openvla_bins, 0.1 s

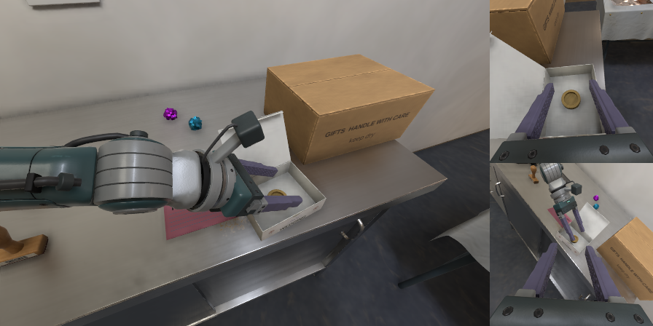R 194 24 108, -66 5 75, 41 -82 41, 47. L 63 39 337, 70 12 71, 48 66 -58, 59. Camera 333, 0 -68 -73

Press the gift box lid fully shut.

121 144 135 124 136 143 37 128 127 127 128 127 129 188
